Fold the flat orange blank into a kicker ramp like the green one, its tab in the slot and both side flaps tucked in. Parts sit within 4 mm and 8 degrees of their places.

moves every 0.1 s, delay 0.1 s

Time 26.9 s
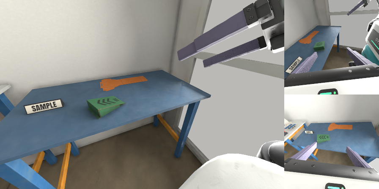C531 R536518323441556559580528553128e627529257 L420526275560550563573497432128e379549184

hold
B500500497
B499500490
B498500481
B497500471
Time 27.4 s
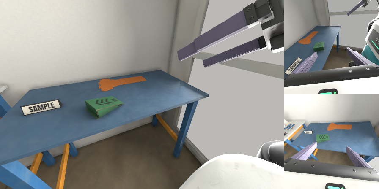C531 R536518323441556559580528553128e627529257 L420526275560550563573497432128e379549184

R501500500 B496500462
L501500501 B496500454
B495500446
B494501439
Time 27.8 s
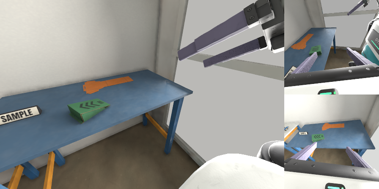C531 R536518323441556559580528553128e627529257 L420526276560550563573497432128e379549184

R501500499 B494501434
B493500429
B493500425
B493501423
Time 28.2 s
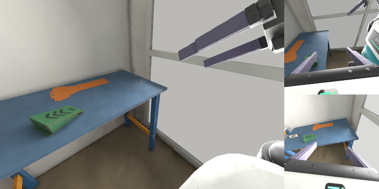C531 R537518323441556559580528553128e627529257 L420526276560550563573497432128e379549184

R500500500 L500500500 B493501422
B492500421
B492500422
B493501424
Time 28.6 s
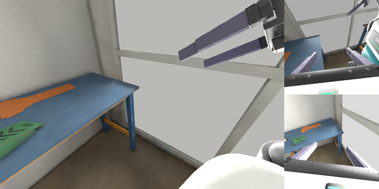C531 R537518323441556559580528553128e627529257 L420526276560550563573497432128e379549184

B494501428
B494500433
B494500438
B494500445
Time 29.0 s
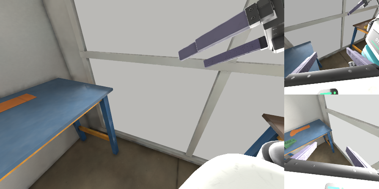C531 R537518323441556559580528553128e627529257 L420526276560550563573497432128e379549184

R499500500 B495500452
B496500460
L499500500 B497500469
R499500500 L499500499 B498500478
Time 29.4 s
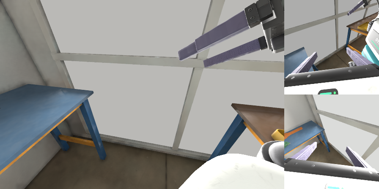C531 R537518323441556559580528553128e627529257 L420526276560550563573497432128e379549184

B499500488
R499500500 B501500499
B508501512
L499500500 B517501527
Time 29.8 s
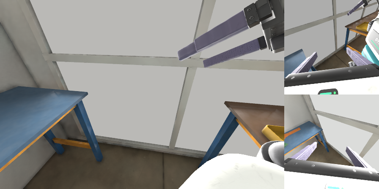C531 R536518323441556559580528553128e626529257 L420525276560550563573498432128e378549184

L498501500 B525501542
R498500501 B532501554
L499500499 B538502562
R498500501 B542502567
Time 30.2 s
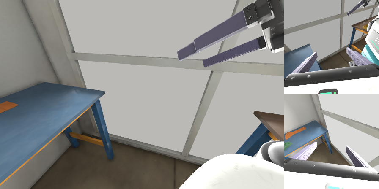C531 R536518323441556559580528553128e627529257 L420526275560550563573498432128e379549184

B542503569
B540503567
B536502561
B530501551
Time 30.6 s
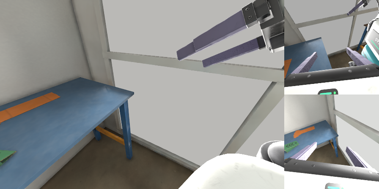C531 R536518323441556559580528553128e627528257 L420526275560550563573497432128e379549184

B523501538
R502500499 B514501523
L501500500
hold
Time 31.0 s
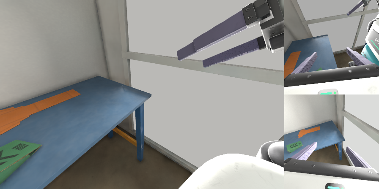C532 R536518323441556559580528553128e627529257 L420526275560550563573497432128e379549184

R502499499
L500500501
hold
hold
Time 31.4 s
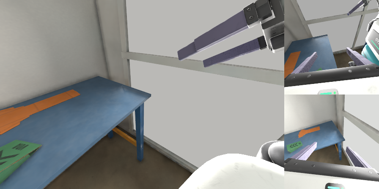C531 R536518323441556559580528553128e627529257 L420526275560550563573497432128e379549184

R498501501500499500460 L500500502499499500500
R488504504501495500460 L499501510494496497500
R477507507502490499460 L498502518488492494500
R472509510502488499460 L498502522486490494500
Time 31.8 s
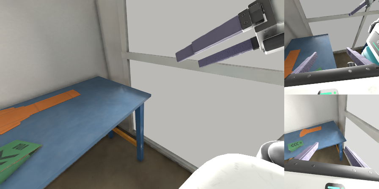C531 R531519324437555555576527560094e627529262 L419526280558553562577488437128e379547188

R472509509502487500460 L498502522486490494500
R473509508503488500460 L498502522486490494500
R473509509503488499460 L498502522486490494500
R473509509502488499464 L498501522486490493500
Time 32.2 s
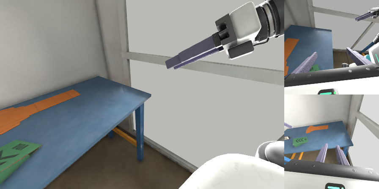C531 R519523328429554544563523574015e625528275 L418527289555561557583468455128e380540199

R473508508502488500500 L499501522486490493500
R473509508503488500500 L499501522486490494500
R473509508503488499500 L499502521486490494500
R473509508502488499500 L498502521486490494500
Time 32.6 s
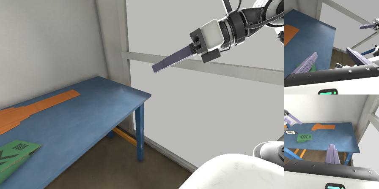C531 R507528332422554532548520585000e620530290 L418528299553567551584451477128e383533210

R473508509502488500500 L498502521486490494500
R474508509502488500500 L499501522486490494500
R474509508503487500500 L498501522486489494500
R473509508503488500500 L495504520487489496500
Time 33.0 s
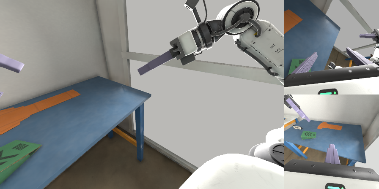C531 R495531336418554518531516594000e611537308 L417528309553573543580440502128e390526221

R473509508502488499500 L491506519489490498500
R474509508502488499500 L486509518491489499500
R474509508503488499500 L482512517493489501500
R474509508503488499500 L476515515495489504500
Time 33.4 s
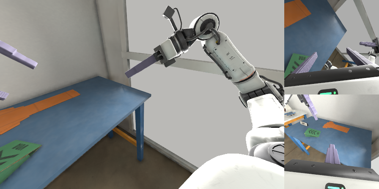C531 R483536339416555504512513598000e594549323 L411532317548578540577441524128e397520229

R474509508502488500500 L471519514496488506500
R475509508502488500500 L466522513497488508500
R475509508503488499500 L462524512498488510500
R475509508503489499500 L457527510500489513500
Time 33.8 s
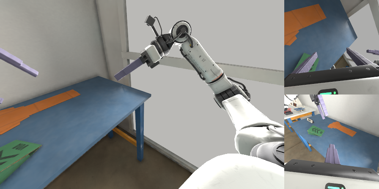C531 R472540343418556489493509599000e578554331 L397542322531585543577451541128e399520231

R475509508502489499500 L453529509501489515500
R475509508502488500500 L453530508501488515500
R475510509503488500500 L454530509501488515500
R475510509503488499500 L456530508501488515500
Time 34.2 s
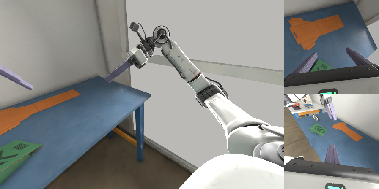C531 R460544347421557476475506597000e563555335 L376555326503588547578469554128e395524229

R475509508503488499500 L458530508502488515500
R475509509502489499500 L462530508502489515500
R476509510502489500500 L465530508501489515500
R476509509503488500500 L468530509501488515500
